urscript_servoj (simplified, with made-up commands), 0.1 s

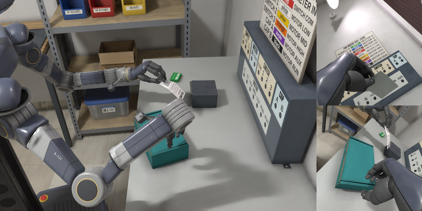R joints 46 67 -42 70 84 -105 -54, 523 -279 934, -4 3 -100, 32 95 2, 28, tips 15 25 125, 21 68 126, 4 68 125, -12 69 122, -27 71 109. L joints 44 37 -75 99 -34 -3 71, 588 7 984, 75 -55 -38, -31 22 -92, 0, tips 15 -43 124, 21 -54 125, 4 -52 126, -12 -48 121, -28 -50 109. Torso joints 485. Base. Camera 310 -941 1614, 21 77 -61, 95 -29 -4
right: servoj([0.8112, 1.1701, -0.7361, 1.2283, 1.4632, -1.8326, -0.9481])
right: rq_move(181)
right: set_thumb([0.015, 0.025, 0.125])
right: set_index([0.021, 0.068, 0.126])
right: set_middle([0.004, 0.068, 0.125])
right: set_ring([-0.012, 0.069, 0.122])
right: set_little([-0.027, 0.071, 0.109])
left: servoj([0.7725, 0.6447, -1.3159, 1.7237, -0.5956, -0.0580, 1.2313])
left: rq_move(255)
left: set_thumb([0.015, -0.043, 0.124])
left: set_index([0.021, -0.054, 0.125])
left: set_middle([0.004, -0.052, 0.126])
left: set_ring([-0.012, -0.048, 0.121])
left: set_little([-0.028, -0.050, 0.109])
set_torso([0.485])
set_base([0.000, 0.000, 0.0000])

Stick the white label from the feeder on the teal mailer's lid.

right: servoj([0.8105, 1.1707, -0.7366, 1.2273, 1.4625, -1.8322, -0.9486])
right: rq_move(180)
left: servoj([0.9107, 0.7463, -1.4917, 1.8082, -0.5003, 0.0371, 1.2827])
left: set_thumb([0.016, -0.058, 0.118])
left: set_index([0.021, -0.046, 0.122])
left: set_middle([0.004, -0.047, 0.123])
